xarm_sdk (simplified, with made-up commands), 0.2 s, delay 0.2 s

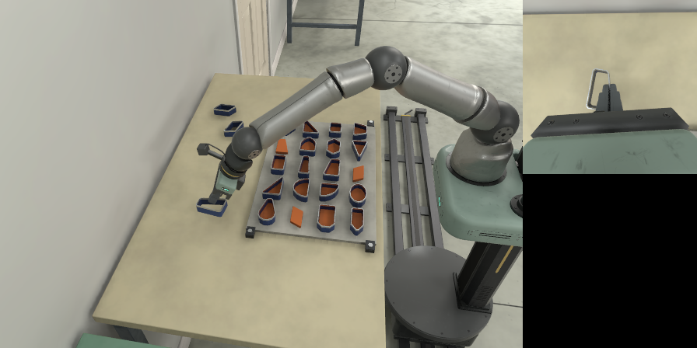R 760 268 82, 48 5 -87, 11 -99 0, 1. Base. Camera 441 1004 915, 17 -70 -69, -98 -19 -5
arm.set_servo_cartesian([760.2, 267.9, 81.8, -180.0, -29.0, 6.2])
arm.set_gripper_position(10)
base.move(0.0, 0.0, 0.0)

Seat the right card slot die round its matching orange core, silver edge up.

arm.set_servo_cartesian([725.0, 197.0, 82.6, -180.4, -28.7, -11.2])
arm.set_gripper_position(3)
